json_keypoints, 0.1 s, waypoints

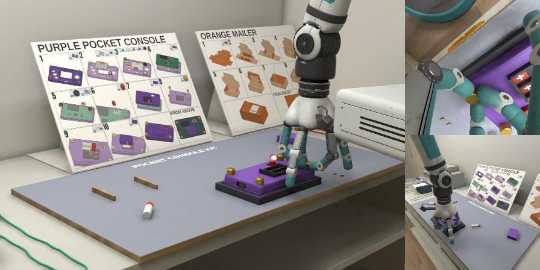R 370 97 45, 0 0 -100, 97 24 0, 10, tips 0 -11 132, 88 -28 146, 12 5 132, -3 16 133, -88 -29 145. Base. Camera -617 859 424, 86 -45 -25, -46 -89 2
{"arm": {"points": [369.7, 96.9, 164.6, 355.0, 93.2, 44.6, 384.6, 100.4, 44.6], "thumb": [0.0, -11.0, 132.2], "index": [87.9, -28.4, 145.6], "middle": [11.5, 5.1, 131.9], "ring": [-3.5, 15.6, 132.9], "little": [-88.2, -29.1, 145.3]}, "base": [0.0, 0.0, 0.000]}

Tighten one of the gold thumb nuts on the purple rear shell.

{"arm": {"points": [370.3, 95.9, 164.9, 354.7, 92.2, 44.9, 385.4, 99.7, 44.8], "thumb": [0.0, -12.0, 132.2], "index": [89.1, -28.6, 145.8], "middle": [12.5, 6.1, 131.9], "ring": [-3.5, 16.6, 132.9], "little": [-88.8, -29.4, 145.3]}, "base": [0.4, -0.2, 0.000]}
